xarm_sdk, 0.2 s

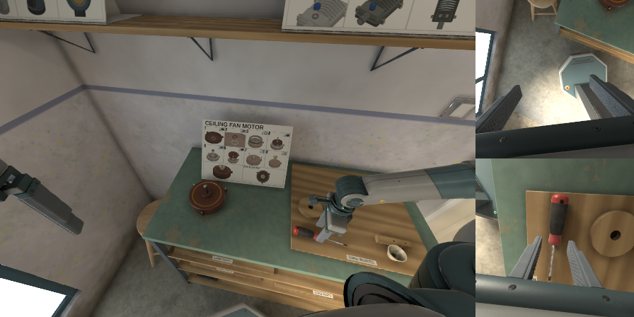R 315 -404 924, 0 1 -100, 82 -58 0, 48. L 357 282 1277, 0 0 -100, 0 -100 0, 128. Base. Camera 132 -25 1592, 68 -21 -70, -29 -96 0
right.set_servo_cartesian([315.3, -404.1, 923.8, -179.8, -0.3, 54.9])
right.set_gripper_position(317)
left.set_servo_cartesian([356.7, 282.3, 1277.3, -179.9, 0.1, 0.0])
left.set_gripper_position(850)
base.move(0.0, 0.0, 0.0)

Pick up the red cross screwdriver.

right.set_servo_cartesian([315.0, -405.1, 921.6, -179.8, -0.4, 56.0])
left.set_servo_cartesian([356.6, 282.3, 1277.3, -179.9, 0.0, 0.0])
base.move(0.2, -0.1, 0.0)
